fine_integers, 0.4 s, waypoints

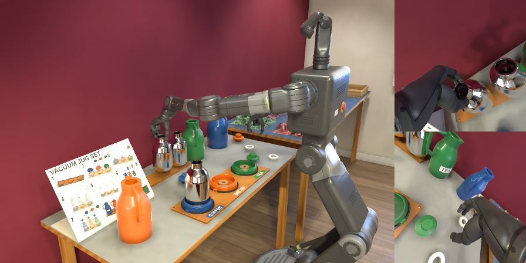R 401 -261 163, 0 0 -100, 100 0 0, 55, tips 15 12 124, 24 82 125, 6 82 126, -10 40 66, -21 39 59. L 704 215 219, 0 0 -100, -100 0 0, 42, tips 15 -18 124, 24 -74 125, 6 -75 125, -10 -42 56, -22 -41 51. Base. Camera -417 1425 811, 56 -76 -33, -81 -59 -2
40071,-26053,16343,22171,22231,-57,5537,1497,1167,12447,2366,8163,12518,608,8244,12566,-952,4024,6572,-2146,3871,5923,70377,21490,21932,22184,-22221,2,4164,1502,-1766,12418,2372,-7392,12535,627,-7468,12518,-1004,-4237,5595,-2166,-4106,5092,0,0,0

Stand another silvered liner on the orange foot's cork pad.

40050,-26086,16339,22171,22227,-52,5558,1509,1107,12446,2364,8180,12519,610,8225,12562,-956,4024,6575,-2128,3872,5935,66191,24753,26452,21594,-22830,-3,2654,1722,-4653,11622,2270,-5843,12142,585,-5903,12028,-1014,-4298,5566,-2130,-4119,5069,-3,10,2
